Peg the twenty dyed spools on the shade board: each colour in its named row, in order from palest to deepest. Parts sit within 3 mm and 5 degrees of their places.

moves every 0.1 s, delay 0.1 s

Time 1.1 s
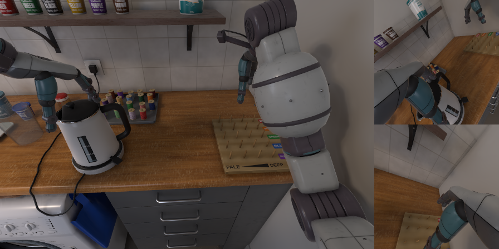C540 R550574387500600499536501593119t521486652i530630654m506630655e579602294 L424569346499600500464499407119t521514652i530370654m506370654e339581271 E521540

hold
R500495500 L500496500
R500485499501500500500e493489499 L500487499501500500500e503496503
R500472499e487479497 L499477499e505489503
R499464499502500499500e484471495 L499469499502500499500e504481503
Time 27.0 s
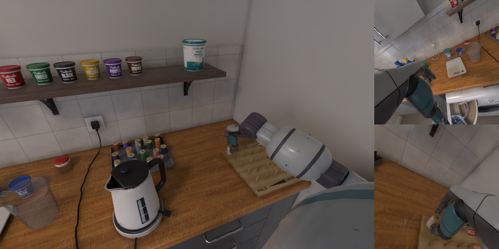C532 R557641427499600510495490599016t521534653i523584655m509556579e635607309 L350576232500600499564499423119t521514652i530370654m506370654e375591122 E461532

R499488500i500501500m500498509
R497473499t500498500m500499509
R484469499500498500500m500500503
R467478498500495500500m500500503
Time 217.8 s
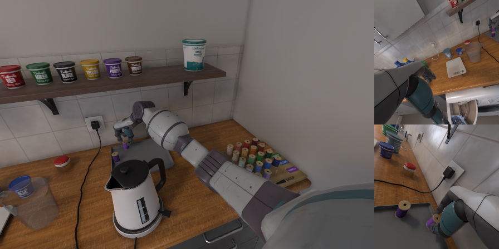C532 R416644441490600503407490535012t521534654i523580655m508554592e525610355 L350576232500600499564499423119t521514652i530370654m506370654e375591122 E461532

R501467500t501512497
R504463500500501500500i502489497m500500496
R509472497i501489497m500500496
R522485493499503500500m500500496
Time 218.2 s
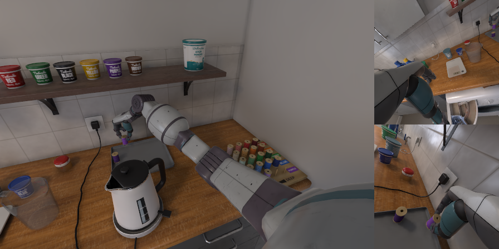C532 R417633441490599503407490535011t522535653i524579655m509555588e527607357 L350576232500600499564499423119t521514652i530370654m506370654e375591122 E461532

R536492490499505500500m500500496
R549497487500507500500
R555498485500508500500m500500496
R557499483499509500500
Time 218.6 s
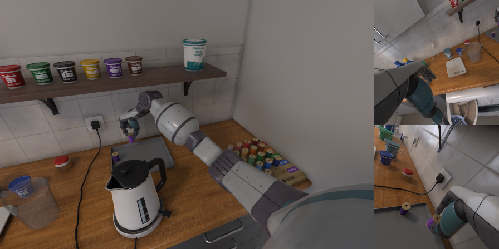C532 R430630437491600504409490541011t522535653i523579655m509555584e540612356 L350576232500600499564499423119t521514652i530370654m506370654e375591122 E461532

R557499483499510500500m500500496
R556499483499510500500
R556499484499511499500
R557499484499512499500
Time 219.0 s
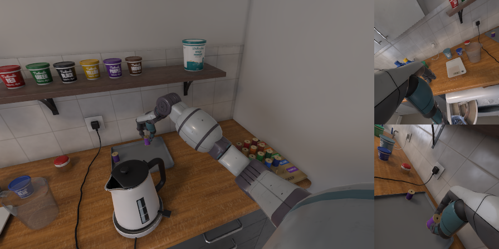C532 R455629430491599505417489554011t522535653i523579655m509555579e568619349 L350576232500600499564500423119t521514652i530370654m506370654e375591122 E461532

R557499484499513500500
R557499483499513500500
R557499484499514499500
R557499484499514499500
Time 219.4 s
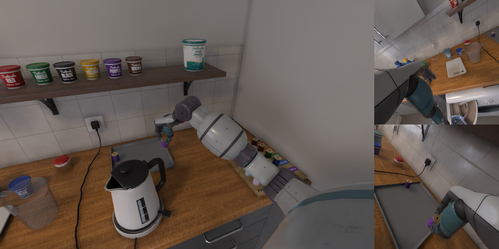C532 R475628424492599507426489567011t522535653i523579655m509555579e585620342 L350576232500600499564500423119t521514652i530370654m506370654e375591122 E461532

R557500484499515499500
R556499483499515499500
R556499484499515499500
R557499484499515499500e538500468
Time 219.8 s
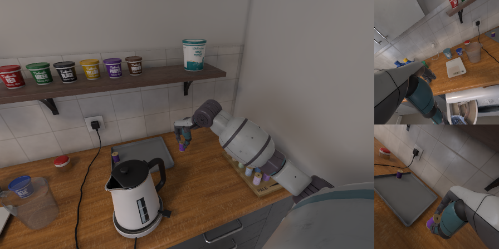C532 R500628417494599508444490582011t522535653i523579655m509555579e609618329 L350576232500600499564500423119t521514652i530370654m506370654e375591122 E461532

R557499484499515499500
R557499484500515499500
R557499484500515499500
R557499484499515499500
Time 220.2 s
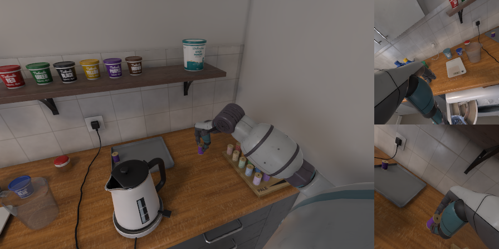C532 R523627410495599509462490592011t522535653i523579655m509555579e621620314 L350576232500600499564500423119t521514652i530370654m506370654e375591122 E461532

R557499484499515499500
R557499485499515499500
R557499484500514499500
R557499484500513498500
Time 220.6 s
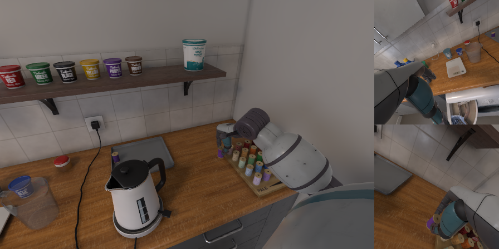C532 R546626404496600509481490598011t522535653i523579655m509555579e628624297 L350576232500600499564500423119t521514652i530370654m506370654e375591122 E461532

R557499484499513498500
R557499484499513499500
R558499485499512499500
R558500484499511499500
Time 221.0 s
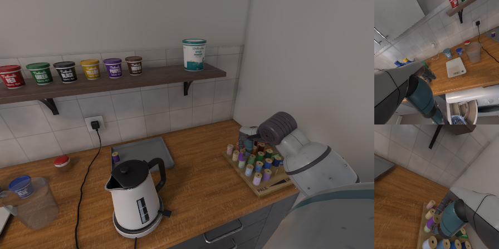C532 R566626398498600510496490599011t522535653i523579655m509555579e630627286 L350576232500600499564500423119t521514652i530370654m506370654e375591122 E461532

R557499484500510499500
R556501484500509499500
R553504485500508499500e505500467
R541509489499506499500
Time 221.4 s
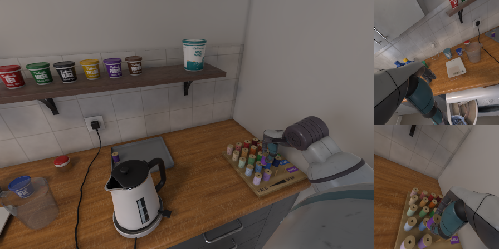C532 R591625391500600510511490599011t522535653i523579655m509555579e632630267 L350576232500600499564500423119t521514652i530370654m506370654e375591122 E461532

R527512493
R513510497
R505505499500501499500
hold
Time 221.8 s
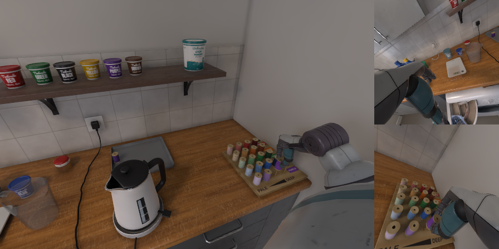C532 R601629388500600509514491599011t522535653i523579655m509555579e632630262 L350576232500600499564499423119t521514652i530370654m506370654e375591122 E461532

R500500500
hold
R499500500
R498501500
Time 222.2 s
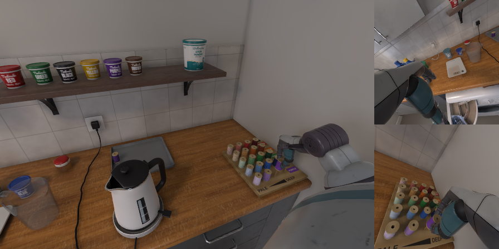C532 R601629388501600509515491598011t522535653i523579655m509555579e633630262 L350576232500600499564499423119t521514652i530370654m506370654e375591122 E461532

hold
R499502500
R499503500
R500506500
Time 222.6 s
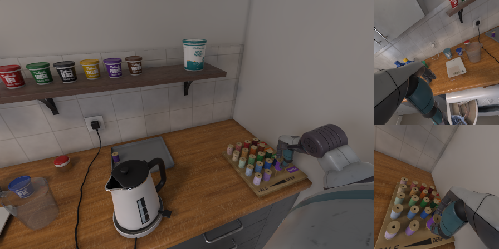C532 R601630388501600509515491598011t522535653i523579655m509555579e632630262 L350576232500600499564499423119t521514652i530370654m506370654e375591121 E461532

R500506500
hold
hold
hold
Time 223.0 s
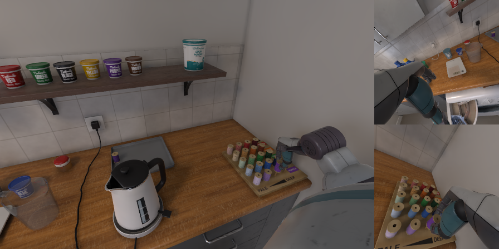C532 R601631388501600509515491598011t522535653i523579655m509555579e632631261 L350576232500600499564499423119t521514652i530370654m506370654e375591122 E461532

R500510500t501506499i501495499m500501500
R500521500t499500500i500499500m500500501
R500525500t500499500i500501500m500499500
R500520500m500499500
R500512500t500499500i500501500
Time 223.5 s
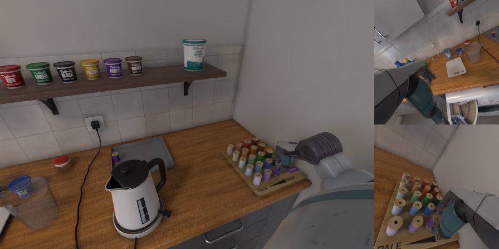C532 R601639388501600509515491598013t521534653i523580655m509554579e630633257 L350576232500600499564499423119t521514652i530370654m506370654e375591122 E461532

Ri500501500
R500500500t500496500i499504500
hold
Rt500497500i499504500m500500503
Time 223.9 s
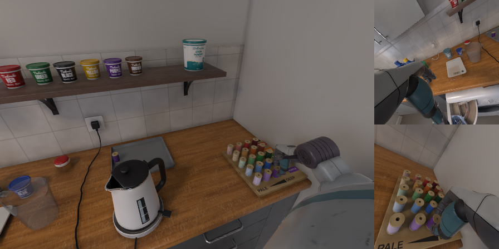C532 R601641388501600509515491598015t521533653i523582655m509554579e629634257 L350576232500600499564499423119t521514652i530370654m506370654e375591122 E461532

R500499500t500500499m500500507
R499487500t500501500m500501509
R498472500m500500508
R485468502500498500500m500500503
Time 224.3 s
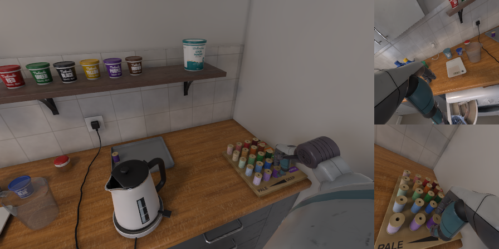C532 R601639388501600509515491598019t521530653i522586655m509554585e629633257 L350576232500600499564499423119t521514652i530370654m506370654e375591122 E461532

R468476505500495500500m500500503
R454487508500492500500m500500503
R446496508500490500500
R442500509500487501500m500500503e498497528
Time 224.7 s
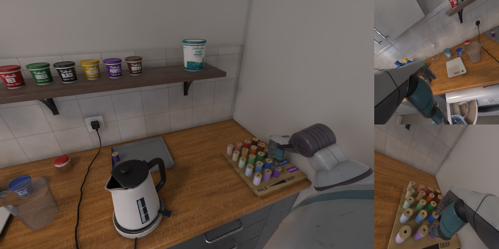C532 R590629390501600510509490599019t521531653i522586655m509554590e631631267 L350576232500600499564499423119t521514652i530370654m506370654e375591122 E461532

R442501508501486502500e498495527
R443500509501485502500e497496528
R443501508501484502500
R442501509501482502500
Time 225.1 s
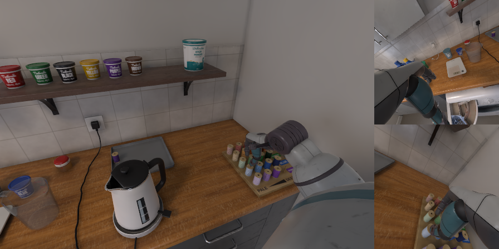C532 R566630393498599510491490599019t521531653i522586655m509554593e630630279 L350576232500600499564499423119t521514652i530370654m506370654e375591122 E461532

R442501509501481502500
R442501509501481502500
R443501509501481502500
R443501509501480502500
